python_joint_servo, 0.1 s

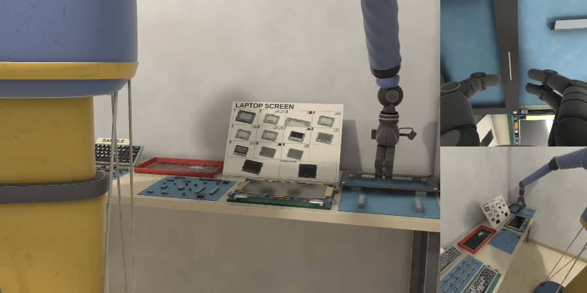R joints 57 84 -97 65 -51 13 -75, 442 -994 46, 0 1 -100, -87 49 0, 46, tips 0 -35 159, 15 34 160, -15 34 160. Torso joints 918. Base. Camera -1107 -268 442, 98 -12 -18, -12 -99 0
arm.servo_j([0.999, 1.471, -1.700, 1.128, -0.897, 0.228, -1.318])
arm.gripper.move(0.046)
arm.move_thumb(0.000, -0.035, 0.159)
arm.move_index(0.015, 0.034, 0.160)
arm.move_middle(-0.015, 0.034, 0.160)
torso.move(0.918)
base.move(0.000, 0.000, 0.000)

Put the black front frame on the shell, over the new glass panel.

arm.servo_j([0.994, 1.455, -1.710, 1.085, -0.882, 0.251, -1.429])
